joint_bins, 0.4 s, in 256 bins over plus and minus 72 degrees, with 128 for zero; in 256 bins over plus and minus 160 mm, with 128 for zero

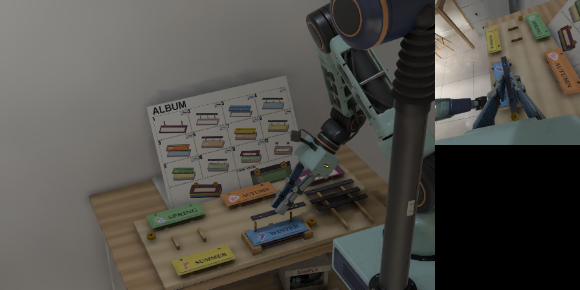R joints -19 44 -30 123 78 64 17, 413 135 106, -1 66 -75, 100 2 -1, 15. Torso joints 410. Base. Camera -927 765 1214, 80 -28 -53, -36 -93 -5

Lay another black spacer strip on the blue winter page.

127 129 130 128 130 126 128 0 128 128 128 128
